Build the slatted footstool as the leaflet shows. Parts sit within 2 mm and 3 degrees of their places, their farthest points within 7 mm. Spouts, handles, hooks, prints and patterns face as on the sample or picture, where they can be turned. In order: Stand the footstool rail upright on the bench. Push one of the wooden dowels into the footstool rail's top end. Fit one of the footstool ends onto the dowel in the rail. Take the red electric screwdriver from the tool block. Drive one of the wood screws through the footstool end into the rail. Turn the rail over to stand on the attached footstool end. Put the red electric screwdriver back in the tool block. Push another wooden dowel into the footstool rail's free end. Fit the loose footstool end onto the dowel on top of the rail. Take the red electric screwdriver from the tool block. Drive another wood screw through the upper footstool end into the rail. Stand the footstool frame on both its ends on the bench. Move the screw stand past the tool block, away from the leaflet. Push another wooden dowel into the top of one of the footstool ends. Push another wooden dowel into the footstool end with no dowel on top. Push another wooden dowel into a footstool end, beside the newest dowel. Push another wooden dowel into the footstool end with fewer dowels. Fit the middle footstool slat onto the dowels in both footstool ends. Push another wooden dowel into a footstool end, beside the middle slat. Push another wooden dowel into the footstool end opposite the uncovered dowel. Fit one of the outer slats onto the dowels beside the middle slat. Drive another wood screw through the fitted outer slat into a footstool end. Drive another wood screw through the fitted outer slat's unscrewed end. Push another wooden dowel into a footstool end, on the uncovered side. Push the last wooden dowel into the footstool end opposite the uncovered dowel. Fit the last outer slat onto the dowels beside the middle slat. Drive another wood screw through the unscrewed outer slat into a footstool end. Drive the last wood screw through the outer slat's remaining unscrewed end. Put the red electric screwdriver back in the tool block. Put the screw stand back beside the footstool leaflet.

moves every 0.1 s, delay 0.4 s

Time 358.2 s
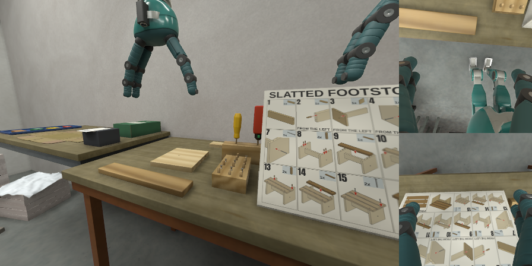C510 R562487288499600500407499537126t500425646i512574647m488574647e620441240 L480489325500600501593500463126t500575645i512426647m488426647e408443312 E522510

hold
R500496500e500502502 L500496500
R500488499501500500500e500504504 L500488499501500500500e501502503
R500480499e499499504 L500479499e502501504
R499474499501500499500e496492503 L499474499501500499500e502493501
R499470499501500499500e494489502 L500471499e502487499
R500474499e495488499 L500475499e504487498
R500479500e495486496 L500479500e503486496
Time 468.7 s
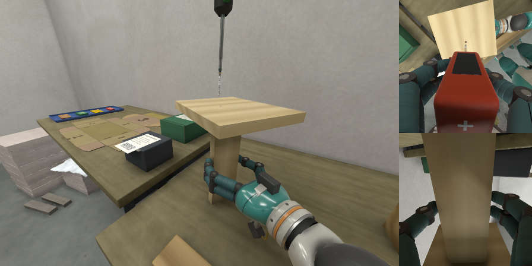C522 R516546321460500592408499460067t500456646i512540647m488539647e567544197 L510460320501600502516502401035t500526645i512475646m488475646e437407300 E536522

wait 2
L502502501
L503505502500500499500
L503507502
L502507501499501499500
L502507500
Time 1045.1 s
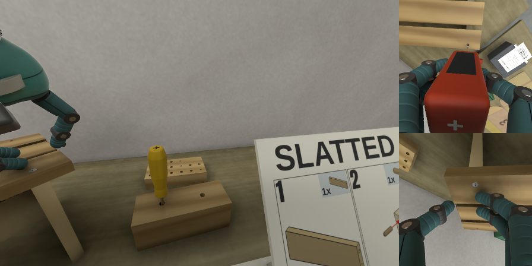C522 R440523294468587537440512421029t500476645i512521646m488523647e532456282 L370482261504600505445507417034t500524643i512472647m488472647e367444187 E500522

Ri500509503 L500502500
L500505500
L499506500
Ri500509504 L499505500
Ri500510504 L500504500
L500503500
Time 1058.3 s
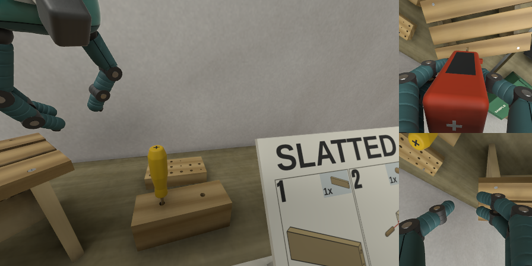C522 R460508293468587538440513421030t500476645i512523647m488523647e552445284 L404476293505600503427505432034t500523643i512472647m488472647e368442226 E500522

L538501535500508500500e529497539
L539500535501508499500e532492534
L539502535501508499500
L537506534501508500500
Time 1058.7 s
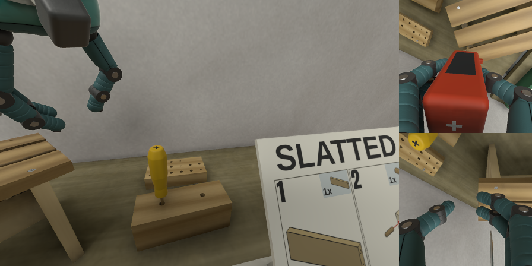C522 R460508293469587538440513421030t500476645i512523647m488523647e551445284 L421476308505600502419505441034t500523643i512472647m488472647e376441247 E500522

L534517532500508500500
L531526528500508500500
L528534525500508500500
L525537522501507500500
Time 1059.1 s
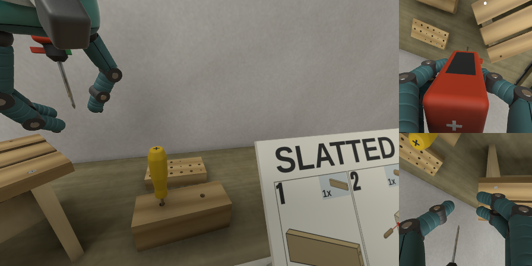C522 R460509293469587538440513421030t500476645i512523647m488523647e551445284 L437477323506600501413506452034t500523643i512472647m488472647e390440263 E500522

L524540521501507499500
L524541522501508499500
L524540522500508500500
L524540521500508500500
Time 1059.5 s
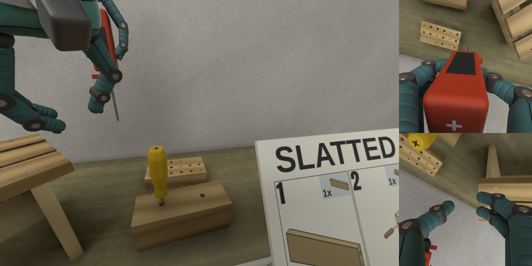C522 R460509293469587538440513421030t500476645i512523647m488523647e551445284 L451489335506600500408505462034t500523643i512472647m488472647e404445275 E500522

L522536519501507500500
L517528515501505500500
L511517510501503500500
L504507504
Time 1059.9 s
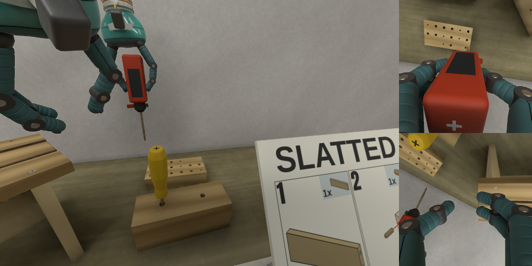C522 R460509293469587538440513421030t500476645i512523647m488523647e552445284 L461507345506600499404506473034t500523643i512472647m488472647e415454282 E500522

hold
L499499499500500499500
hold
L500499500
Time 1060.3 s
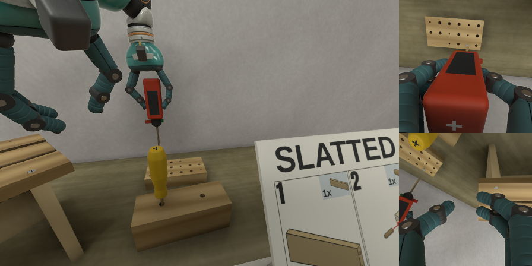C522 R460509293469587538440513421030t500476645i512523647m488523647e551445284 L467518351506600499402506480034t500523643i512472647m488472647e427461286 E500522

hold
hold
hold
hold
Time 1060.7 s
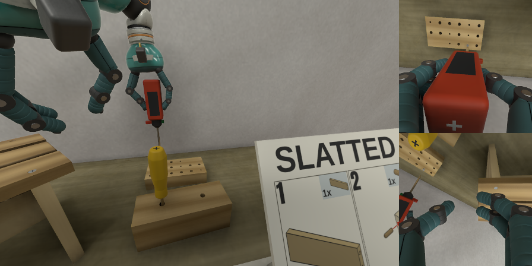C522 R460509293469587538440513421030t500476645i512523647m488523647e552445284 L467518351507600499402506480034t500523643i512472647m488472647e426461286 E500522

R499500500
hold
R499500499
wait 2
L500504500
L501510499501501500500
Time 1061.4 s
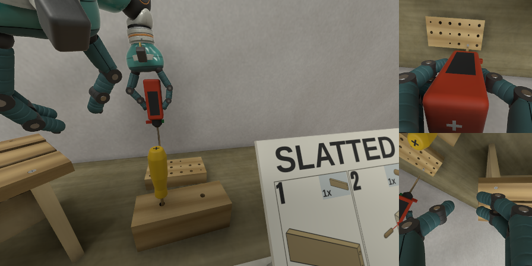C522 R460509293469587538440513421030t500476645i512523647m488523647e551445284 L467518351507600499402506480034t500523643i512472647m488472647e427461286 E500522

R500500500 L501514499
L500513500501500500500
L500510500
L500505499
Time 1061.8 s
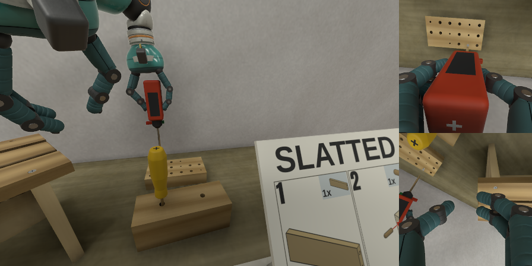C522 R460509293469587538440513421030t500476645i512523647m488523647e551445284 L467519351507600500402506480034t500523643i512472647m488472647e427462287 E500522

L500501500
hold
L500499500
hold
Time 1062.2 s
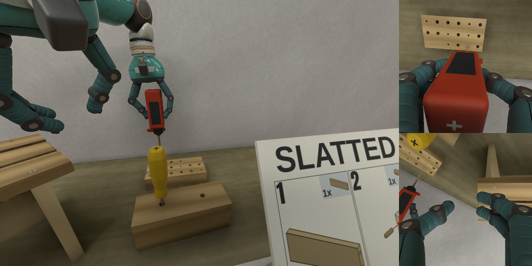C522 R460509293469587538440513421030t500476645i512523647m488523647e551445284 L468525351506600501402506481034t500523643i512472647m488472647e425464287 E500522

L500499500
L500503500
L500507499501500499500
L500509499
L499509499
hold
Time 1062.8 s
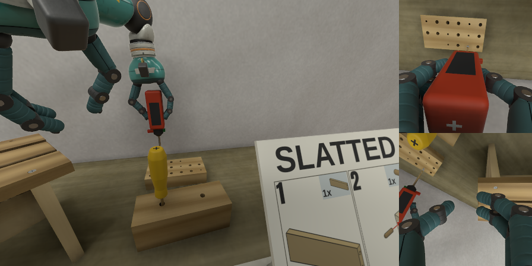C522 R460509293469587538440513421030t500476645i512523647m488523647e551445284 L467525351507600501402507481034t500523643i512472647m488472647e425465287 E500522

L500507500
hold
hold
L500505499
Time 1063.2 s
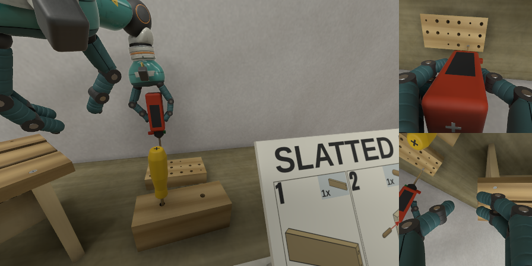C522 R460509293469587538440513421030t500476645i512523647m488523647e551445284 L468527351508600502402508481034t500523643i512472646m488472647e424466286 E500522

hold
hold
hold
hold
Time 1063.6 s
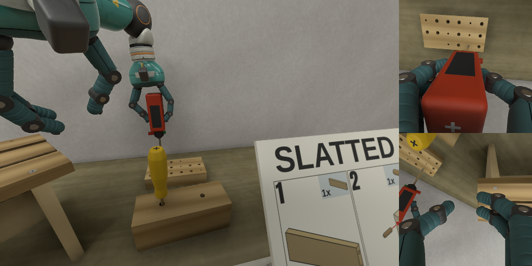C522 R460509293469587538440513421030t500476645i512523647m488523647e551445284 L468527351508600502402508481034t500523642i512472646m488472647e424466287 E500522

hold
hold
hold
hold
